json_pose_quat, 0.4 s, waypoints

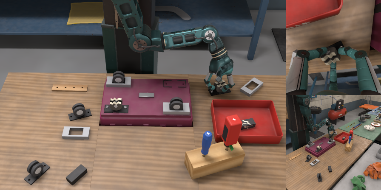R 39 413 35, -1 5 -100, -54 -84 -3, 35, tips 0 -28 151, 20 12 150, -23 13 152. Base. Camera 1164 353 1096, -68 -16 -72, -22 98 -1
{"arm": {"position": [0.039, 0.413, 0.035], "rotation": [0.020, -0.959, 0.282, 0.013], "gripper": 0.035, "thumb": [0.000, -0.028, 0.151], "index": [0.020, 0.012, 0.150], "middle": [-0.023, 0.013, 0.152]}, "base": [0.000, 0.000, 0.000]}

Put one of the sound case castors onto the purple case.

{"arm": {"position": [0.055, 0.386, 0.085], "rotation": [0.018, -0.944, 0.330, 0.010], "gripper": 0.060, "thumb": [0.000, -0.038, 0.153], "index": [0.032, 0.019, 0.152], "middle": [-0.034, 0.020, 0.152]}}
